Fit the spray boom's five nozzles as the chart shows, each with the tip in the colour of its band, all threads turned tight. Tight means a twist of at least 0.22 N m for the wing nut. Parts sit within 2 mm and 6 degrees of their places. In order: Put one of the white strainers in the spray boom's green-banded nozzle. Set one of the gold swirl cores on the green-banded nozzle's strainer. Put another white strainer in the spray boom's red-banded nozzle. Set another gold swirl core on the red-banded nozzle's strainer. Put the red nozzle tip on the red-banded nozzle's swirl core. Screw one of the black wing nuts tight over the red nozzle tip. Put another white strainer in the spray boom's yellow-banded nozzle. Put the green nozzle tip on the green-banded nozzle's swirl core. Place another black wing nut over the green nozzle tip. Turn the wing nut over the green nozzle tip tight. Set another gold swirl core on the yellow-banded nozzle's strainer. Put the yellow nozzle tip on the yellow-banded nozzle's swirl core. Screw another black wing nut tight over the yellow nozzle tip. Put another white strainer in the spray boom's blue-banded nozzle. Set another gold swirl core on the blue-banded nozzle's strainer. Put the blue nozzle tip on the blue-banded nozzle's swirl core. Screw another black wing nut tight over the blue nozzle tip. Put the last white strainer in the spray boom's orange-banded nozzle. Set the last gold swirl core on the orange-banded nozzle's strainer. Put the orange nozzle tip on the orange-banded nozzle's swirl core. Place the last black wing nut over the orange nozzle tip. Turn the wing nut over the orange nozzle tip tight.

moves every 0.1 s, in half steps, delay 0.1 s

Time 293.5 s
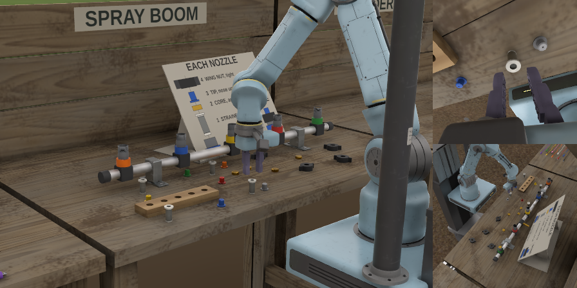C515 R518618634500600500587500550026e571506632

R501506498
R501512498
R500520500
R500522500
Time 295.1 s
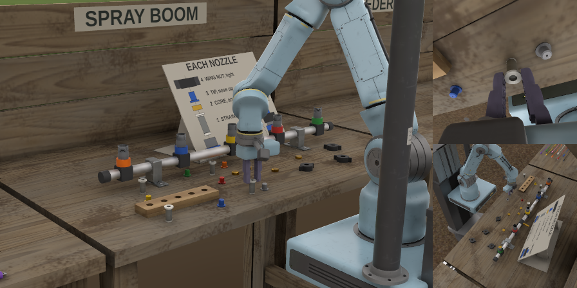C515 R519624634500600500587500550019e567508634

R501482503
R503464510
R507446528
R512436549
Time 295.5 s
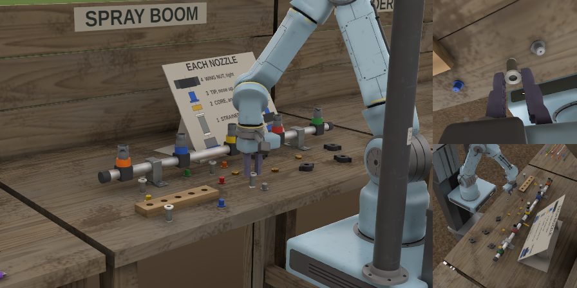C515 R519620635500600500587500550019e570506633

R517438572
R521446586
R524456595
R526460600
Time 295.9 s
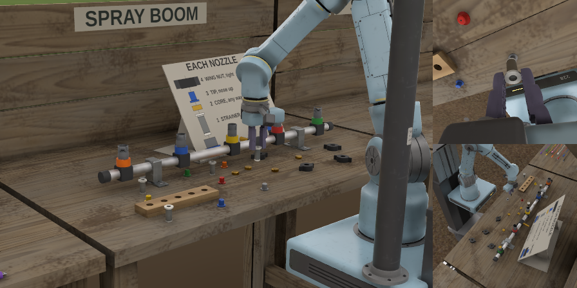C515 R523607649500600500586500550019e581503630

R526466600e527508531
R526470600
R526474602
R526474602501500498500
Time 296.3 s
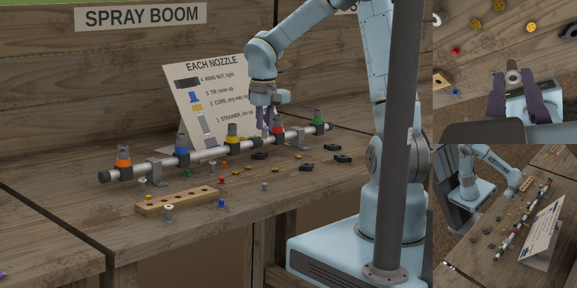C515 R529598673500600500587500550019e587504636

R526476602
R526478602
R526480602
R526482602
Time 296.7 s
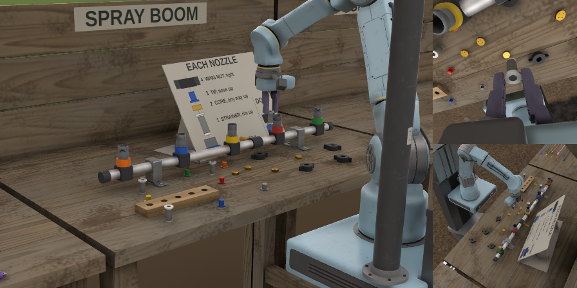C515 R534594693500600500586500550019e590508645

R526486602e510536556
R524488600
R522494588
R518498570
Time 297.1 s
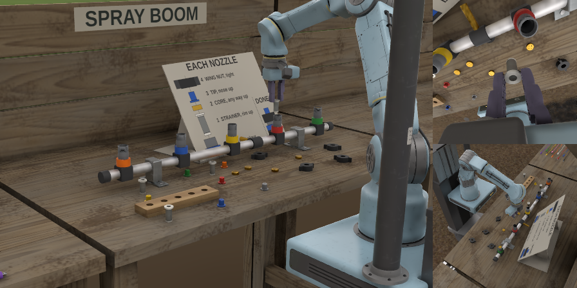C515 R541590717500600500586500550019e591516657

R512506549
R507510528
R500508511
hold
